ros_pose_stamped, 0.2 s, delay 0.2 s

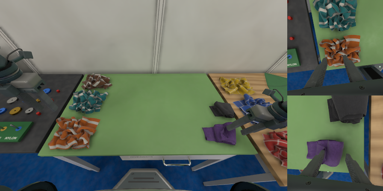R 354 -459 864, 5 21 -98, -20 -96 -22, 66. L 390 407 999, 1 1 -100, 1 -100 -1, 50. Base. Head 0 48. Camera 131 0 1367, 67 0 -74, 0 -100 0
right_pose: {position: {x: 0.3541, y: -0.4591, z: 0.8641}, orientation: {x: -0.989, y: 0.103, z: -0.012, w: 0.108}}
right_gripper: {position: 0.0657}
left_pose: {position: {x: 0.3901, y: 0.4074, z: 0.9990}, orientation: {x: -1.000, y: -0.006, z: -0.004, w: 0.004}}
left_gripper: {position: 0.0499}
base: {forward: 0.0000, left: 0.0000, turn_left: 0.000}
head: {pan: 0.001, tilt: 0.838}

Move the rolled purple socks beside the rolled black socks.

right_pose: {position: {x: 0.3537, y: -0.4595, z: 0.8569}, orientation: {x: -0.988, y: 0.104, z: -0.013, w: 0.109}}
left_pose: {position: {x: 0.3902, y: 0.4078, z: 0.9988}, orientation: {x: -1.000, y: -0.006, z: -0.004, w: 0.003}}
base: {forward: 0.0000, left: 0.0002, turn_left: 0.000}
